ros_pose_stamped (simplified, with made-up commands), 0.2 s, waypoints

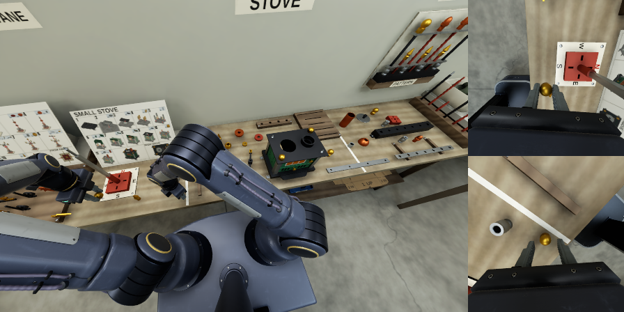R 329 192 38, 0 0 -100, -76 -64 1, 46. L 341 480 153, -1 0 -100, 100 -9 -1, 25. Base. Camera 40 -11 758, 52 -11 -85, -20 -98 0
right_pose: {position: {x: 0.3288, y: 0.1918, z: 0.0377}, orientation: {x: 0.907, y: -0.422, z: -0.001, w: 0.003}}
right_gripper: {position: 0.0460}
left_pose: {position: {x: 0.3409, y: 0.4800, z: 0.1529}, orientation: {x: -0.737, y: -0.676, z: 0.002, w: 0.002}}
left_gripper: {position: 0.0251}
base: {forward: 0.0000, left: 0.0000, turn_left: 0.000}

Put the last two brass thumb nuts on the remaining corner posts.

right_pose: {position: {x: 0.3308, y: 0.1908, z: 0.0328}, orientation: {x: 0.905, y: -0.425, z: -0.001, w: 0.003}}
left_pose: {position: {x: 0.3409, y: 0.4800, z: 0.1531}, orientation: {x: -0.737, y: -0.676, z: 0.002, w: 0.002}}
left_gripper: {position: 0.0172}
